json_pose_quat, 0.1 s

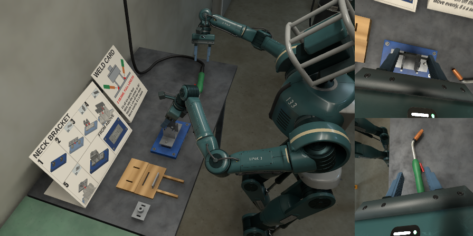R 450 -446 171, 1 56 -83, 100 -1 1, 50. L 571 -60 125, 48 -11 -87, -22 -98 1, 66. Base. Camera 386 867 1117, 10 -68 -72, -99 -12 -2
{"right": {"position": [0.450, -0.446, 0.171], "rotation": [0.204, -0.678, -0.674, -0.211], "gripper": 0.050}, "left": {"position": [0.571, -0.060, 0.125], "rotation": [0.031, 0.961, -0.106, 0.253], "gripper": 0.066}, "base": [0.000, 0.000, 0.000]}

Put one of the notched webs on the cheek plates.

{"left": {"position": [0.571, -0.059, 0.119], "rotation": [0.030, 0.960, -0.102, 0.257], "gripper": 0.056}}
